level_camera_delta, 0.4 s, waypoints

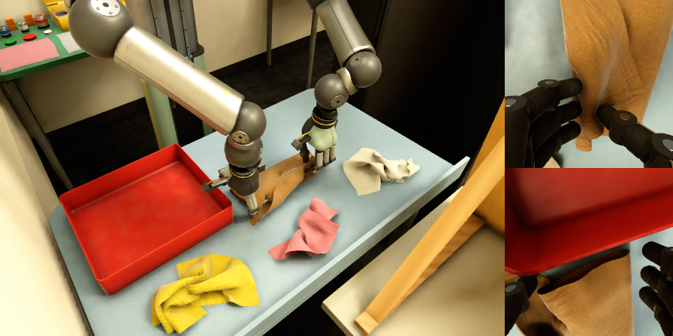R -39 679 585, -6 95 30, -47 -29 84, 95, tips 0 -57 145, 23 55 147, 0 55 147, -23 55 147. L 147 657 682, -10 99 7, -60 -11 80, 12, tips 0 16 143, 23 -15 146, 0 -14 146, -23 -14 146. Base. Camera 714, -1 70 71, 100 2 0

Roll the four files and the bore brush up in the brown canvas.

R497503501501500502502t500499500i500500500m500500500r500500500 L492484509495500497495t500498500i500503500m500503500r500503500 B500500500
